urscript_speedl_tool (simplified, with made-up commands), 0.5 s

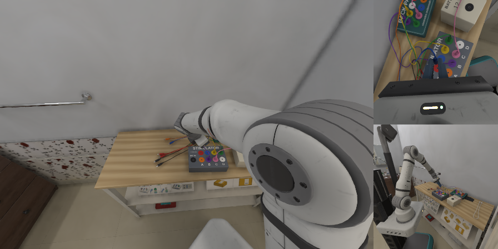R 94 513 413, 44 85 28, 48 4 -88, 10. Base. Head 46 43. Camera 663, 0 68 73, 100 0 0

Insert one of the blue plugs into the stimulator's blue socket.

speedl(in_tool([-0.025, 0.025, 0.066, 0.01, 0.39, -0.11]), a=5)
rq_move(254)
set_base([0.000, 0.000, 0.000])
set_head([0.00, 0.00])
